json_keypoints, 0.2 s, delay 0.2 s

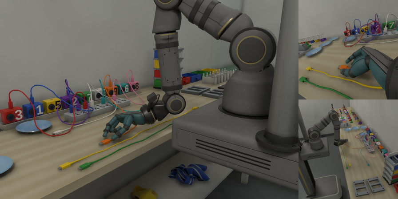R 383 196 21, 0 86 -50, 100 0 0, 12, tips 12 22 104, 13 57 106, 5 36 62. Base. Camera -162 674 326, 62 -74 -26, -77 -64 0
{"arm": {"points": [382.2, 92.5, 81.6, 366.5, 196.2, 21.2, 398.6, 196.2, 21.3], "thumb": [12.4, 22.0, 104.3], "index": [13.0, 57.0, 105.5], "middle": [5.3, 36.4, 62.2]}, "base": [0.0, 0.0, 0.000]}

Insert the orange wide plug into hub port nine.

{"arm": {"points": [386.5, 96.9, 67.4, 370.7, 200.9, 7.6, 402.6, 200.9, 7.5], "thumb": [12.5, 21.8, 104.4], "index": [12.1, 57.1, 105.5]}, "base": [0.0, -0.1, 0.000]}
